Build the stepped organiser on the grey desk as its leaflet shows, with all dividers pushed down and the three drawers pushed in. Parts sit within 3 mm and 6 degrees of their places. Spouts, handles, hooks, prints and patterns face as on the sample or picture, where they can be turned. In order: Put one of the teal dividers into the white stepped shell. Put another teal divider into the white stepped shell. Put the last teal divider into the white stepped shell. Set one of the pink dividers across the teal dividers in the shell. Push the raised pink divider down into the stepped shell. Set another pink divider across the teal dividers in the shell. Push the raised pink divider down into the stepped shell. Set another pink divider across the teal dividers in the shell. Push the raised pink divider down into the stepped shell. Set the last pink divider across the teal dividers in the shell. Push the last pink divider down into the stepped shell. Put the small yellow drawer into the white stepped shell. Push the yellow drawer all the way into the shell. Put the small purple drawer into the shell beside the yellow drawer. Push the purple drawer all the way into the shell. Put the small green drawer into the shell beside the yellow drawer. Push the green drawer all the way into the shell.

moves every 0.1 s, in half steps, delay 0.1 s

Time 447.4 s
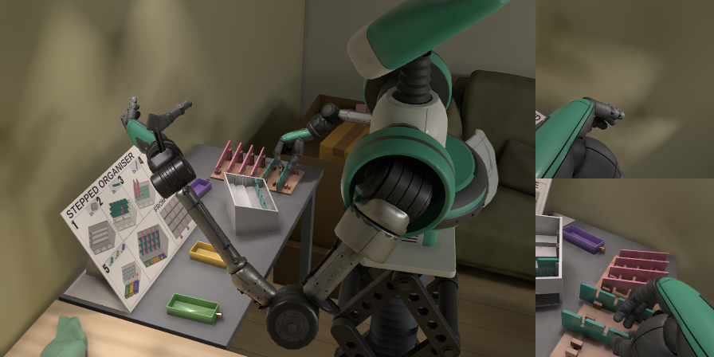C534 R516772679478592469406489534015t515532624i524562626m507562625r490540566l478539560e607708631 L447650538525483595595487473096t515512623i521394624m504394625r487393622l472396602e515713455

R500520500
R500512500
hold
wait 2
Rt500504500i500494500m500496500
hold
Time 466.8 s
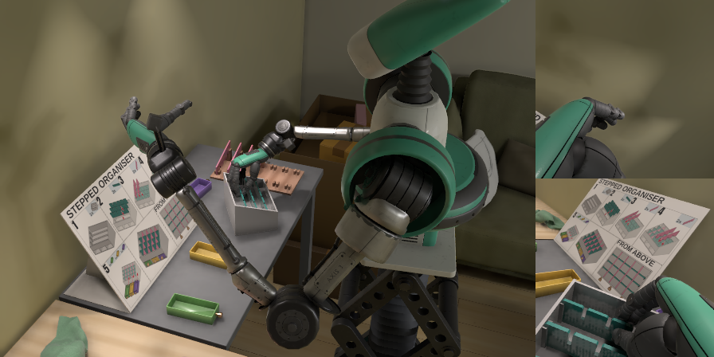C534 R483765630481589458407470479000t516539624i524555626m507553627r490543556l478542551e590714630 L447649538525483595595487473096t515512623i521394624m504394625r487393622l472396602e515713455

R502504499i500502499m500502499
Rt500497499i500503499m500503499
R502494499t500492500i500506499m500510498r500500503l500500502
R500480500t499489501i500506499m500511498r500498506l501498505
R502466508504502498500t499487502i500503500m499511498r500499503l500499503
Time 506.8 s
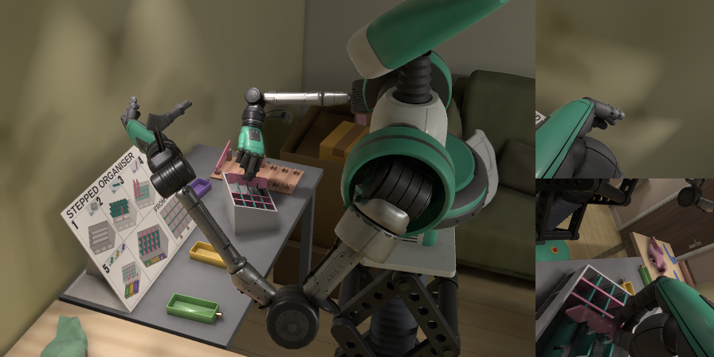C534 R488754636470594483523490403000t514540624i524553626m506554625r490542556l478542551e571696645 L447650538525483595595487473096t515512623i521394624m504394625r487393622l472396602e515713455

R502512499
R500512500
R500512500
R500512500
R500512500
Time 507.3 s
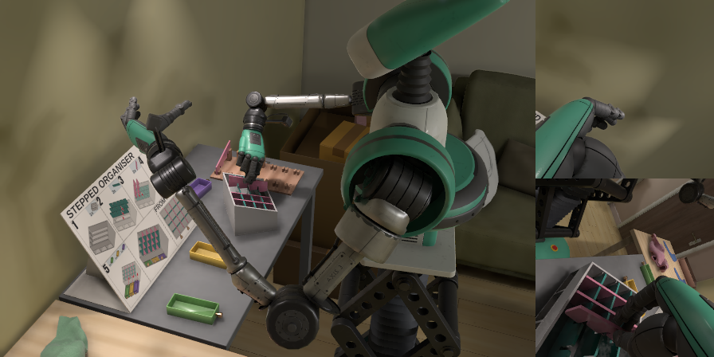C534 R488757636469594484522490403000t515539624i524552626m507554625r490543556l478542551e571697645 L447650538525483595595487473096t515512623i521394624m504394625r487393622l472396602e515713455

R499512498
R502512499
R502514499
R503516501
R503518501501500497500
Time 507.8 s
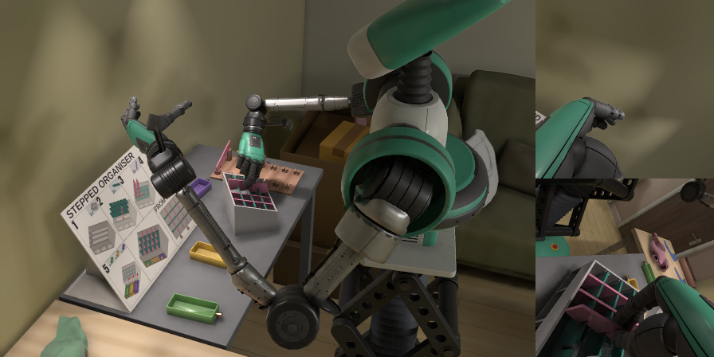C534 R488758635469593483522490403000t514540624i524552626m507554625r490543556l478542551e571698644 L447649537525483595595487473096t515512623i521394624m504394625r487393622l472396602e515713455

R503522501
R503524501
R499502503500500500500
R501500502
hold
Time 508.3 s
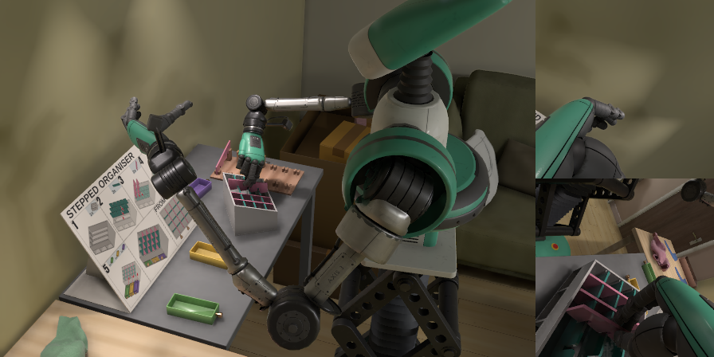C534 R488758636469594484522491403000t514540624i524552626m507554625r490543556l478542551e570698644 L447650537525483595595487473096t515512623i521394624m504394625r487393622l472396602e515713455

hold
hold
hold
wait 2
R503498501501500497500
R503492501
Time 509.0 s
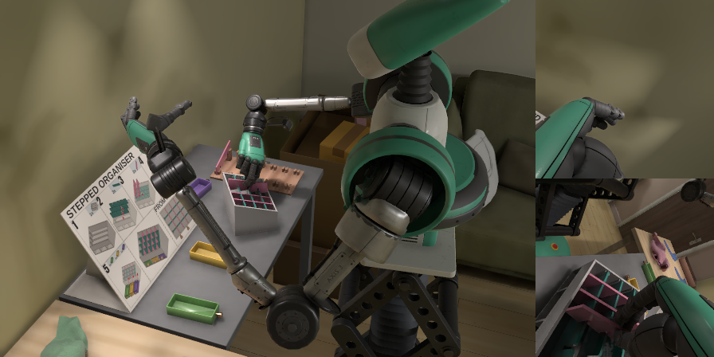C534 R488759636469594484522490403000t514540624i524552626m507554625r490543556l478542551e571698644 L447650537525483595595487473096t515512623i521394624m504394625r487393622l472396602e515713455

R502486499
R500482500
R500482500
R500486500
R500490500
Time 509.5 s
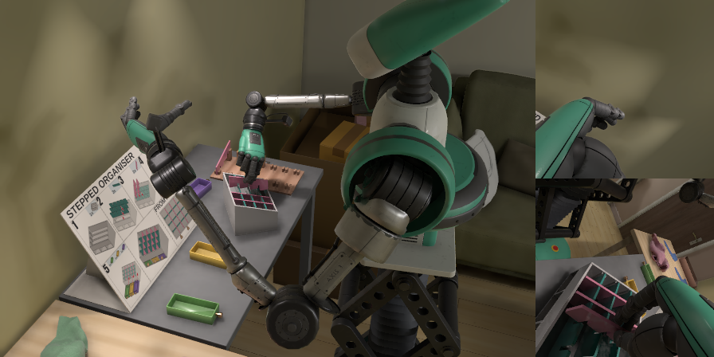C534 R488756636470594484522491403000t514540624i524552626m507554625r490543556l478542551e571697645 L447650538525483595595487473096t515512623i521394624m504394625r487393622l472396602e515713455

R500496500
hold
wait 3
R499500498
hold
hold
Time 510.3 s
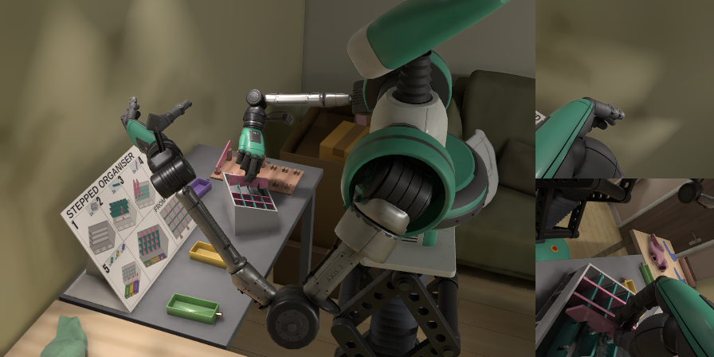C534 R488755636470594484522491403000t514540624i524552626m507554625r490543556l478542551e572697645 L447650538525483595595487473096t515512623i521394624m504394625r487393622l472396602e515713455

hold
R500498500499500503500
R500500500499502507500
R502502499498504510500
R504506498497504508500
R503506501
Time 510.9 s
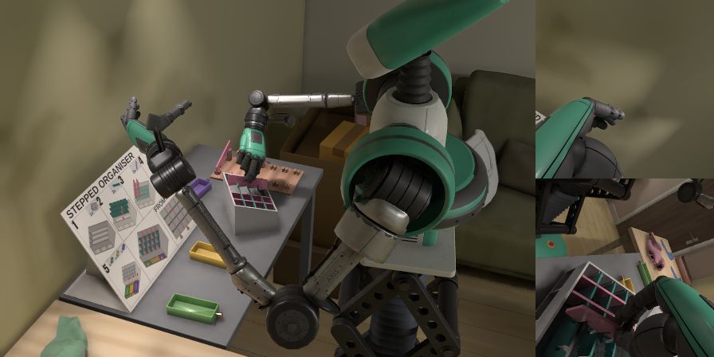C534 R488755635465592484521491403000t514540624i524552626m507554625r490543556l478542551e573697645 L447650538525483595595487473096t515512623i521394624m504394625r487393622l472396602e515713455

R500510500
R500512500
R500514500
R500514500t501518493
R500514500
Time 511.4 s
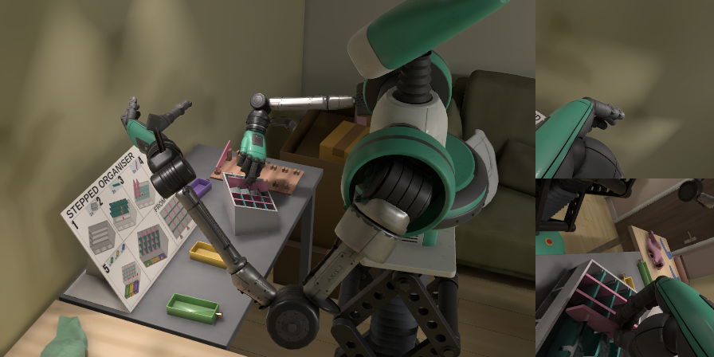C534 R488757635464592483520490403000t514540624i524552626m507554625r490543556l478542551e574698645 L447650537525483595595487473096t515512623i521394624m504394625r487393622l472396602e515713455

R500514500
R500514500
R500512500
R500510500
R500510500
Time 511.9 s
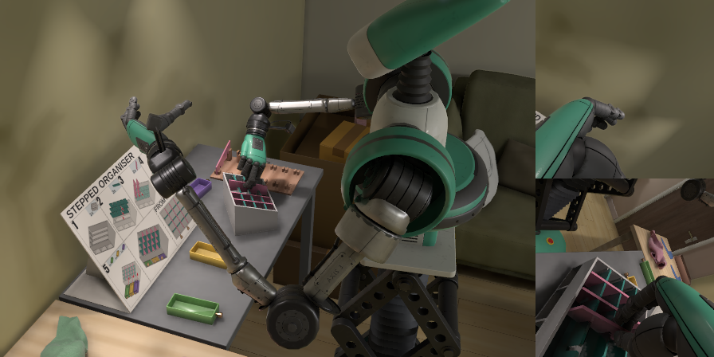C534 R488760635464592483521490403000t513540624i524552626m507554625r490543556l478542551e573699644 L447650537525483595595487473096t515512623i521394624m504394625r487393622l472396602e515713455

R500508500
R500508500
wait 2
R498506501t501509497i499496498m499495498
R498504501t500501500i500501500m500499500
R498502501t500499500m500501500
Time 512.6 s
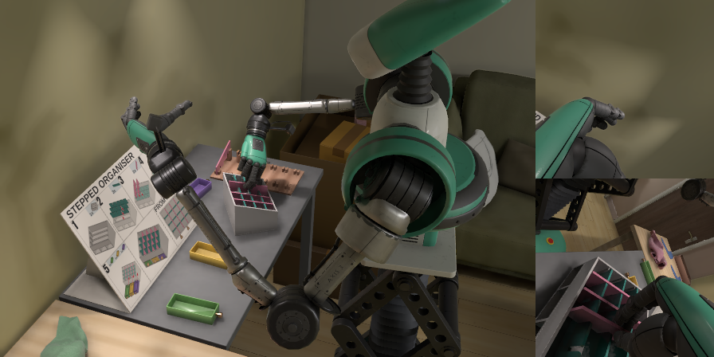C534 R488761635464592483521490403000t513539624i524552626m507554625r490543556l478542551e573699643 L447650537525483595595487473096t515512623i521394624m504394625r487393622l472396602e515713455

R499500498t500499500i500502500m500502500
R499500498t500498499i500502500m500502499
R499498498t500498499i500504500m500503499
R500488500t501493500i500510500m500506500r500498503l500499503
R500476500t501494501i500510500r500497504
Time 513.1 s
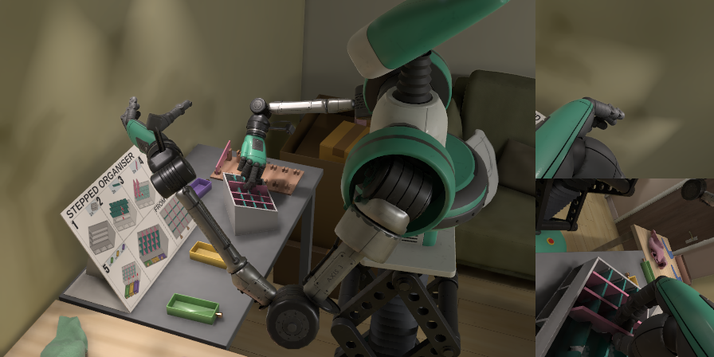C534 R488761635464592483521490403005t513536624i524555625m507557624r490543556l478542551e573699644 L447650538525483595595487473096t515512623i521394624m504394625r487393622l472396602e515713455

R500466500t501497501i500506500r500498506l501498506
R499466498497500499500t501500500i500501500l501499503
R500476491490500498500m499500500r500500502
R500488487482500495500r500500502l500500502
R499500485480500496500r500500502
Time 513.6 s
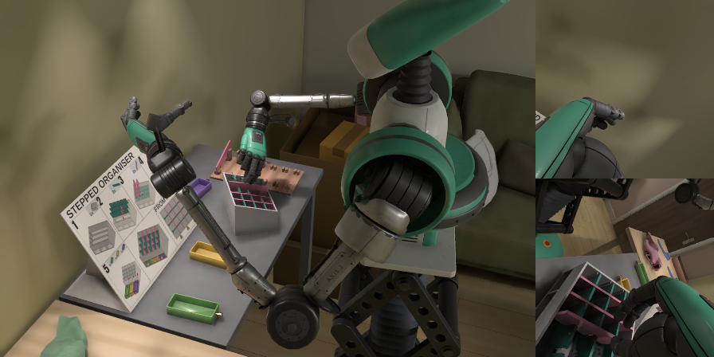C534 R488754634465591480520486403015t515532624i524562625m506562625r490540562l479540556e574698644 L447650538525483595595487473096t515512623i521394624m504394625r487393622l472396602e515713455

R498506487485500496500
R501512493492500497500r500500502l500500502
R501514497r500500502
R502518499
R500520500
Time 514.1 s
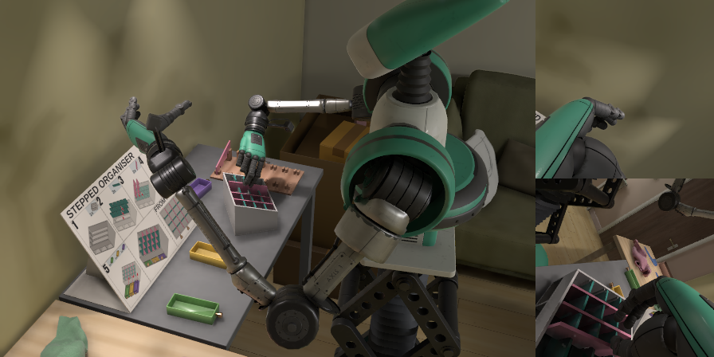C534 R488756632467590471520477405015t515532624i524562625m506562625r490540565l478540559e571700643 L447650538525483595595487473096t515512623i521394624m504394625r487393622l472396602e515713455

R500522500
R499524498
R499522498t500498500
R499518498
R499514498t501497501
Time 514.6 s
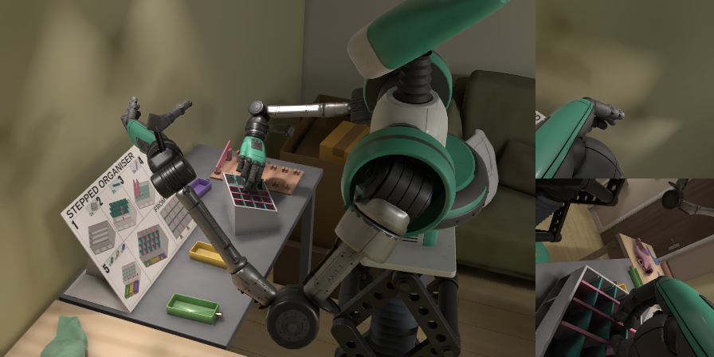C534 R488760632467590472520477405013t514534623i524562625m506562625r490540566l478540559e570701641 L447650538525483595595487473096t515512623i521394624m504394625r487393622l472396602e515713455

Rt502496502
Rt502495502
hold
Rt503493502
R498504496
R498490496t503492502
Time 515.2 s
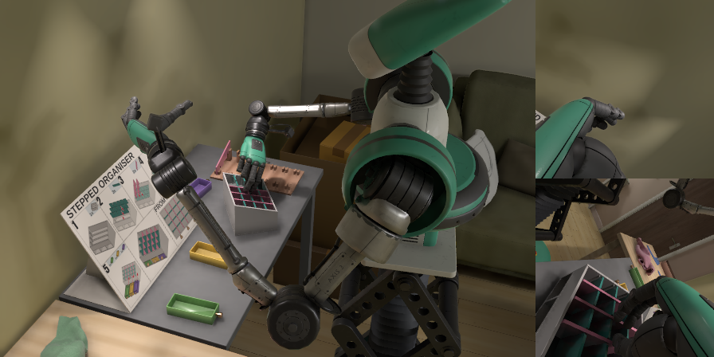C534 R488760632467590472520478405013t514534624i524562625m506562625r490540566l478540559e570701641 L447649537525483595595487473096t515512623i521394624m504394625r487393622l472396602e515713455

R497478504499506498500t503492502
R495468513500516500500t502495501e521482516
R493472523500528500500t499502500
R490480536500536500500t498504499
R489490541502540499500
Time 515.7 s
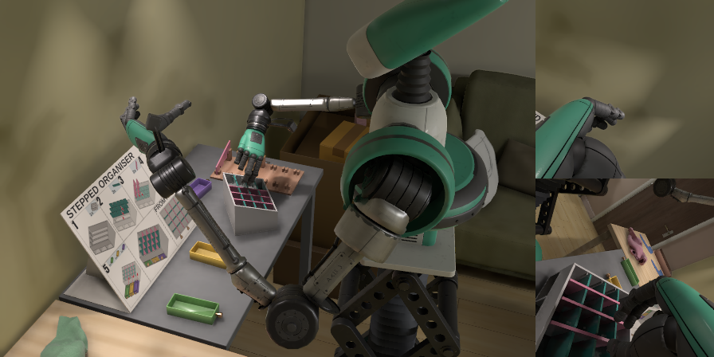C534 R487755635464590477507478403019t516528625i524562625m506562625r490540566l478540559e574699644 L447650537525483595595487473096t515512623i521394624m504394625r487393622l472396602e515713455

R485494543502540499500t499503499
R485498543504540498500
R485498543502540499500
R485498543503540501500
R486500544504542498500
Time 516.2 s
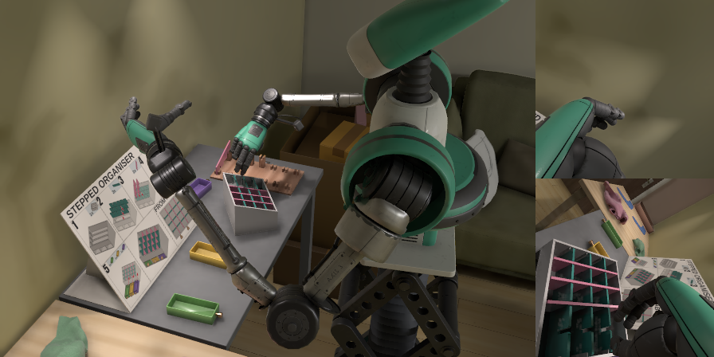C534 R483754646459591491473479406015t515532624i524562625m506562625r490540566l478540559e581697646 L447650538525483595595487473096t515512623i521394624m504394625r487393622l472396602e515713455

R485500543504542498500e521488508
R485500543502540499500e517488507
R485502543502540499500
R484502541504540498500
R484502541504540498500
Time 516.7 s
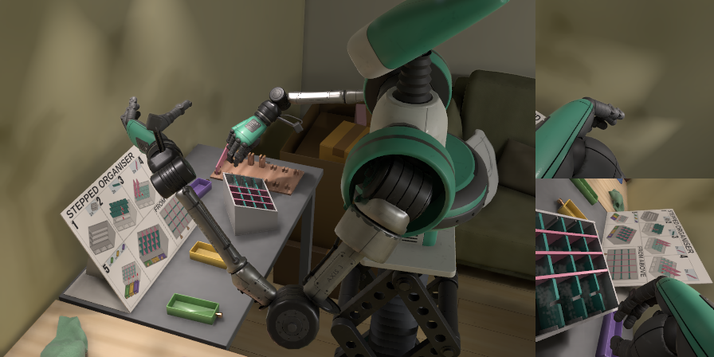C534 R479754659461592509439482423015t515532624i524562625m506562625r490540566l478540559e586694647 L447650538525483595595487473096t515512623i521394624m504394625r487393622l472396602e515713455

R483502544502540499500
R483504544502540499500
R482504542501540497500
R482504542501540497500
R482504542501542497500
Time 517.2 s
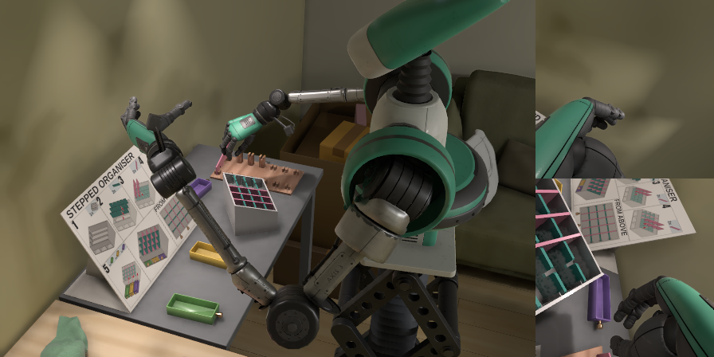C534 R475755670468592522416484449015t515532624i524562625m506562625r490540566l478540559e585692648 L447650538525483595595487473096t515512623i521394624m504394625r487393622l472396602e515713455

R482506542503542496500
R482504542502540499500
R482506542502540499500
R481506540501540497500
R480508541500540496500
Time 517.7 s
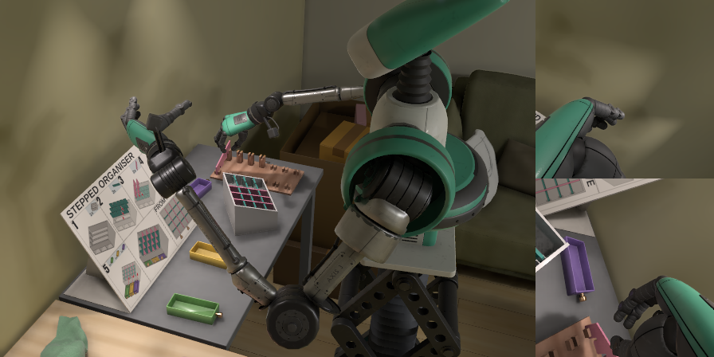C534 R471757682480593532403486481015t515532624i524562625m506562625r490540566l478540559e580692649 L447650538525483595595487473096t515512623i521394624m504394625r487393622l472396602e515713455

R480510543498540496500
R482512542499542498500
R482512542501542497500
R483516539501540497500
R484518536501538497500
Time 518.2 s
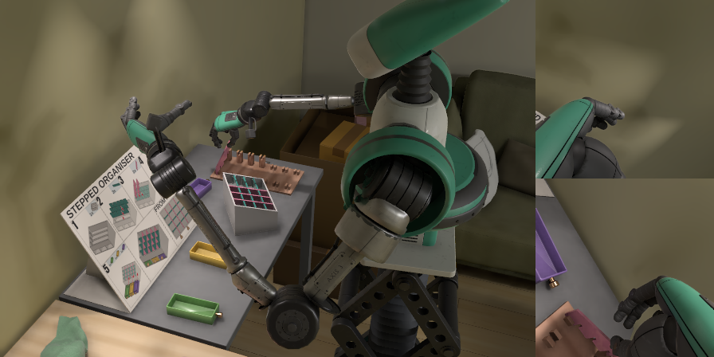C534 R467759692493593536402488513015t515532624i524562625m506562625r490540566l478540559e573698644 L447650538525483595595487473096t515512623i521394624m504394625r487393622l472396602e515713455

R490524525499530498500
R495526513499518498500
R500524504
R500512500502502499500
hold
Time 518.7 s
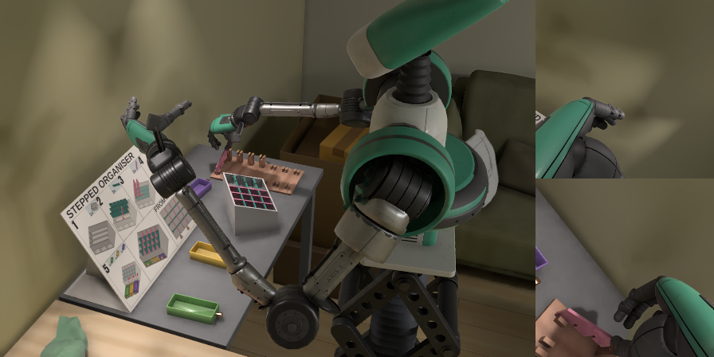C534 R466765696500593536405489530015t515532624i524562625m506562625r490540566l478540559e564702639 L447650538525483595595487473096t515512623i521394624m504394625r487393622l472396602e515713455

hold
hold
R502508499
R503516501499500498500
R503524501
R502524499
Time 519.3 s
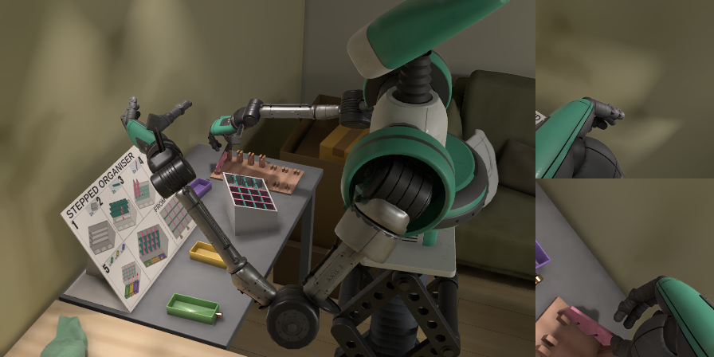C534 R466766696501593536405490530015t515532624i524562625m506562625r490540566l478540559e563702639 L447650538525483595595487473096t515512623i521394624m504394625r487393622l472396602e515713455

R502522499
R500518500
R500510500
R500504500
hold
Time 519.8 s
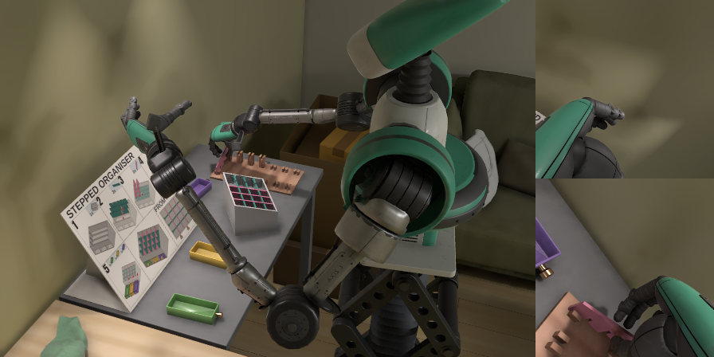C534 R466771696502593536405490530015t515532624i524562625m506562625r490540566l478540559e561704637 L447650538525483595595487473096t515512623i521394624m504394625r487393622l472396602e515713455

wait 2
Rt500504500i500495500m500495500
hold
Rt500504500i500495500m500495500
Rt500504500i500495500m500495500
Rt500504500i500495500m500495500
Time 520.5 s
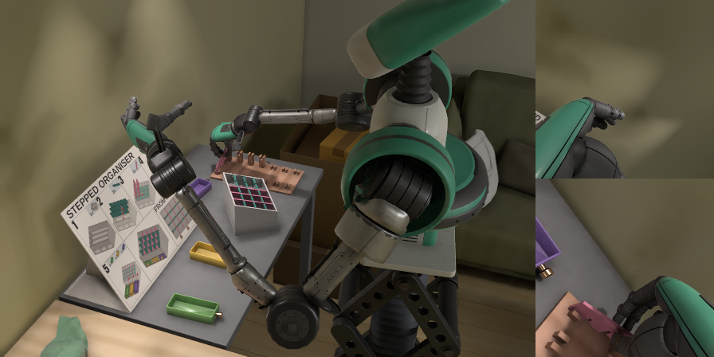C534 R466771696502593536405490530006t515536624i524557625m506557625r490540566l478540559e561704637 L447650538525483595595487473096t515512623i521394624m504394625r487393622l472396602e515713455

Rt500504500i500494500m500495500
Rt500501500i500498500m500499500
Rt501507497i499497498m500497498r500500499
Rt501515494i498494497m500495496r500500497l501500498
Rt502519492i497492496m499492495
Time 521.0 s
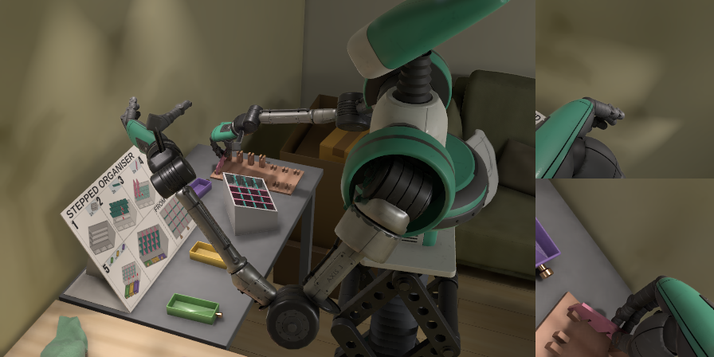C534 R466771696502593536405490530001t515538624i524553625m506553625r490540565l478540559e561703637 L447650537525483595595487473096t515512623i521394624m504394625r487393622l472396602e515713455

R499492498r500500497l501501497
R500478500t502516494i498491497r500500497
R502466499500496500500l500500498
R504462494500488500500m500492496r500500497l500500498
R507466486500476500500
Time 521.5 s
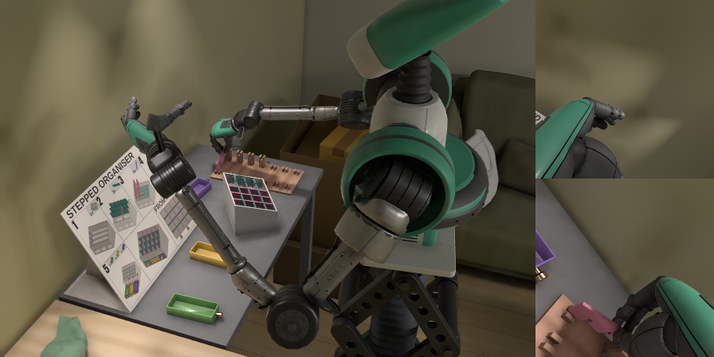C534 R466767696501593536405490528000t515539624i524553626m505553625r490540561l479540555e563703638 L447650538525483595595487473096t515512623i521394624m504394625r487393622l472396602e515713455

R511474477498468501500r500501497l500501498
R515478471498462501500
R517482470500460500500r500501498l500501498
R515482471500460500500
R516486468498460501500r499501498l500501498
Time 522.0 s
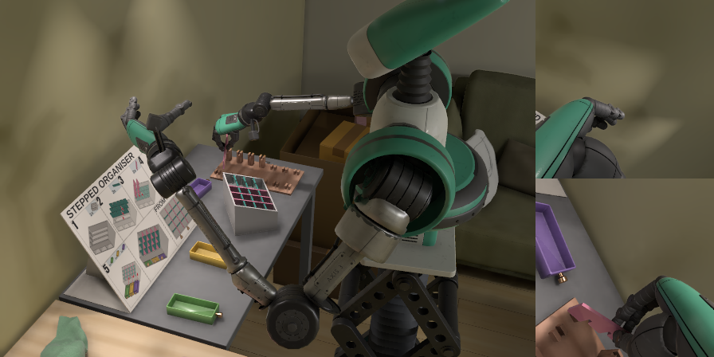C534 R469761690490593535400490499000t515539624i524553626m506553625r490541558l478541553e572698644 L447650538525483595595487473096t515512623i521394624m504394625r487393622l472396602e515713455

R514484469498460501500
R516488468499460498500
R514486469499460498500
R516488468498460501500
R514486469498460501500
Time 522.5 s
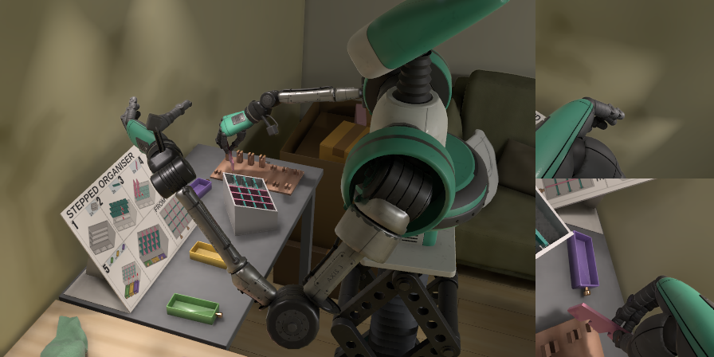C534 R472757680478593528408490462000t515539624i524553626m506553625r490542556l478542551e579693648 L447650538525483595595487473096t515512623i521394624m504394625r487393622l472396602e515713455

R516488468500460500500e506494504
R513488467500460500500
R516490468500460500500
R513490467498460501500
R514488469500460500500
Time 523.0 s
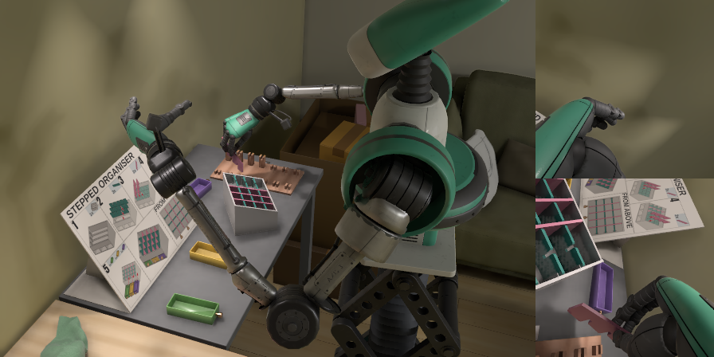C534 R475755673470593521424490436000t515539624i524553626m506553625r490542556l478542551e580692648 L447650538525483595595487473096t515512623i521394624m504394625r487393622l472396602e515713455

R513490467499460498500
R514490469499460498500
R513490467500462500500
R513490467500462500500
R513492467500460500500
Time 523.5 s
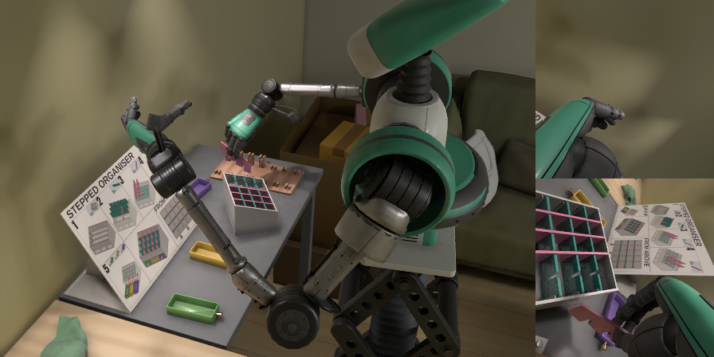C534 R479752663465593509453491412000t515539624i524553626m506553625r490542556l478542551e578693648 L447650538525483595595487473096t515512623i521394624m504394625r487393622l472396602e515713455

R513492467499460498500
R513492467499460498500
R513492467500460500500
R513492467500460500500
R512494465499460498500
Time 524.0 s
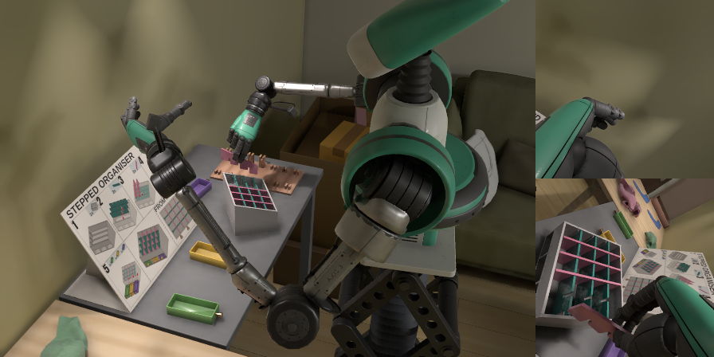C534 R482750654464593496486491401000t515539624i524553626m506553625r490542556l478542551e573693647 L447650538525483595595487473096t515512623i521394624m504394625r487393622l472396602e515713455

R512494465499460498500
R512496465500460500500
R513498467500462500500
R512502470500464500500i498491496m500493497r500501500
R508506476500470500500
